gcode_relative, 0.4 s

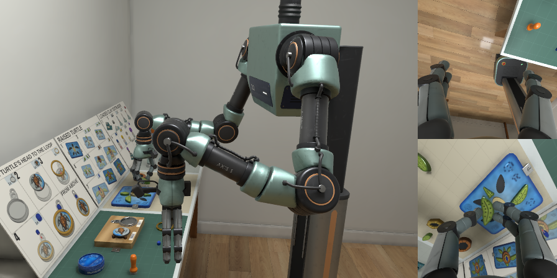R 484 -307 79, 0 0 -100, 79 61 0, 16, tips 0 -17 145, 12 17 146, -12 17 146. L 409 344 187, 0 0 -100, 0 -100 0, 126, tips 0 75 145, 12 -74 147, -12 -74 147. Base. Camera 445 1086 615, -15 -96 -26, -99 14 4

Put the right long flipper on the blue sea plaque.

T1 G91 G1 X29.9 Y-27.7 Z-10.5 A0.2 B0.0 C-39.0 S1.7
